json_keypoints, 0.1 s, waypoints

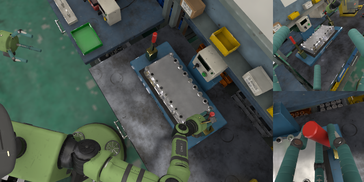R 371 -693 280, 56 -67 -49, -58 -74 34, 35. L 418 125 528, -4 -100 -7, -99 3 14, 102. Camera 134 -382 1279, 27 7 -96, 23 -97 -1
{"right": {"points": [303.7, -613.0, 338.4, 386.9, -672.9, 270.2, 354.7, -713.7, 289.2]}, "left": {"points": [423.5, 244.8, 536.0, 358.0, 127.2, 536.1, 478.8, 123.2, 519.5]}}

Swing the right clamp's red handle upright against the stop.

{"right": {"points": [282.7, -641.9, 347.8, 367.2, -707.3, 287.1, 328.0, -741.8, 292.3]}, "left": {"points": [424.2, 242.6, 536.3, 358.7, 125.0, 536.2, 479.5, 121.0, 519.5]}}
